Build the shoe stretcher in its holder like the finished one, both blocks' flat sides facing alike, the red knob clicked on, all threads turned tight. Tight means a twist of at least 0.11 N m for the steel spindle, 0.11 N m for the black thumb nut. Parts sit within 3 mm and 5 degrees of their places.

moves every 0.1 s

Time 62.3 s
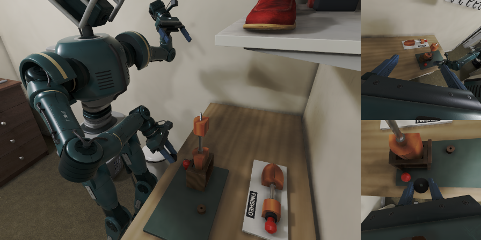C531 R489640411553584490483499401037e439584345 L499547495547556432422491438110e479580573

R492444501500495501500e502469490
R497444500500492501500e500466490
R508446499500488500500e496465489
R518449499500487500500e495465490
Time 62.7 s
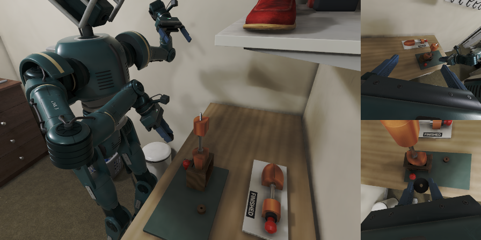C531 R488615411553585497496499400037e439569340 L498547495547556432422491438110e479580573

R527452499500487500500e498470496
R533454499500487500500e500476498
R532460500500488500500e502481502
R528467501500490499500e504485503
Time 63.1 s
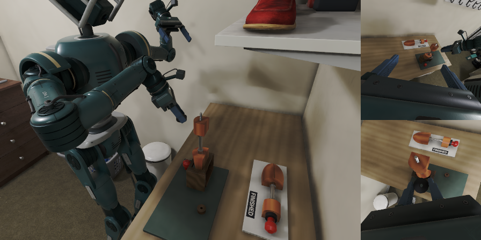C531 R501595410552585507515499401037e439558340 L499547495547556432422491438110e479580573

R521477500500493499500
R514485500500496499500
R506494500
R502498500
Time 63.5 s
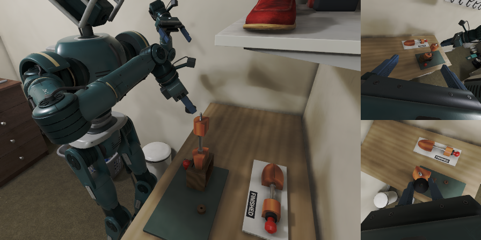C531 R508588409552585511522499403037e440555341 L499547495547556432422491438110e479580573

hold
hold
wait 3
R509500503
R518500505500500499500
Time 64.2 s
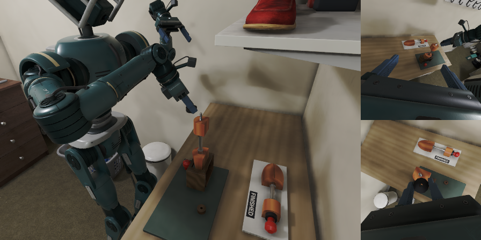C531 R510588410552584511522499402037e441555342 L498547495547556432422491438110e479580573

R520502506
R517504505
R510507503
R504510501
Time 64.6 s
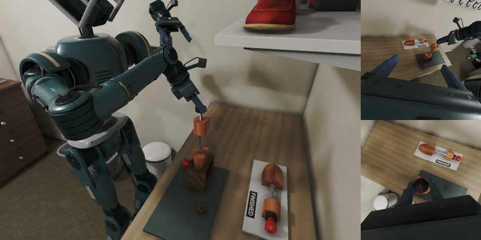C531 R517590411553584511522499402037e446556345 L499547495547556432422491438110e479580573

R501511500
R500510500
R500506500
R500502500
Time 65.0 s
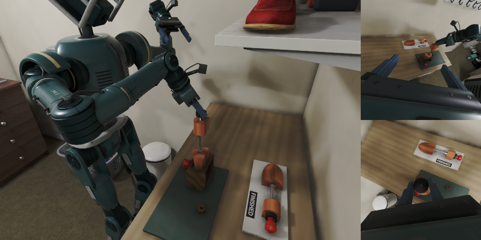C531 R517594412553584511522499402037e446558345 L499547495547556432422491438110e479580573

hold
hold
R499504500
R499508500
R500509500
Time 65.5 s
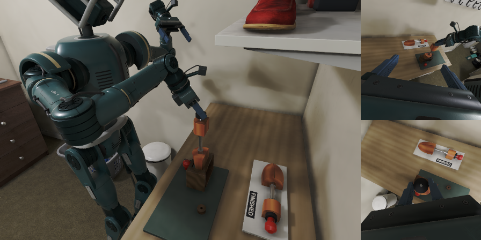C531 R517596412553584511522498402037e445559345 L498547495547556432422491438110e479580573

R500507500
hold
hold
hold
R500502500500500500517
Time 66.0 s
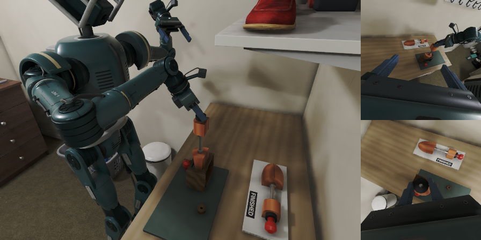C531 R517597412553584511522499402037e445560344 L498547495547556432422491438110e479580573

hold
hold
hold
hold
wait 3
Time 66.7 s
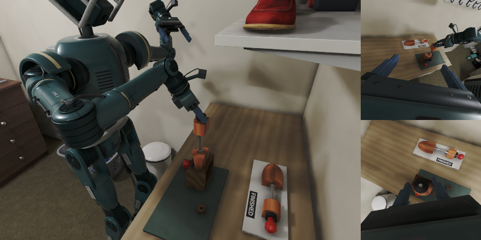C531 R517598412553584511522499402054e445560344 L499547495547556432422491438110e479580573

R500497500496494500500
R500495500491487501500
R500492500486478502500
R499491500482471502500
